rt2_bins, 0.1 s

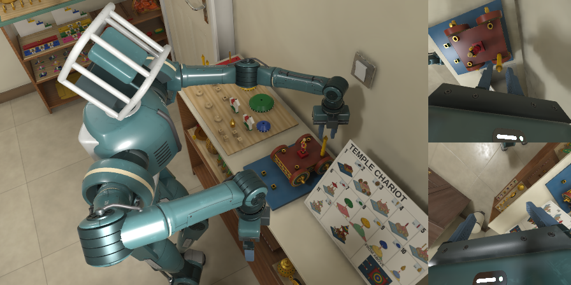R 392 -277 346, 0 0 -100, 0 100 0, 110. L 624 186 207, -1 0 -100, 100 5 -1, 29. Base. Camera 432 -731 1238, -14 64 -76, 99 11 -9

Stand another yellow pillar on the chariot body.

0 128 128 128 128 128 128 0 127 132 132 128 128 128 188 128 128 128
